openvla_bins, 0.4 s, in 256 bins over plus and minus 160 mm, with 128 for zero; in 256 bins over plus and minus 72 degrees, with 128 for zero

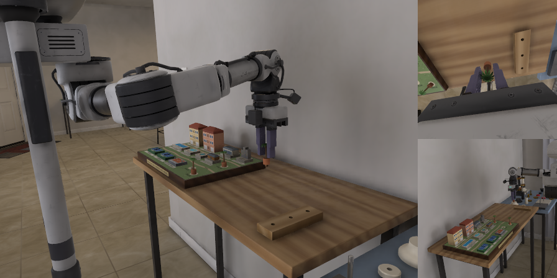R 150 33 802, 5 98 21, 51 16 -84, 26. Base. Camera 1178, -5 -98 -21

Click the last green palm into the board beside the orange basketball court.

82 118 183 128 128 128 40 128 128 128
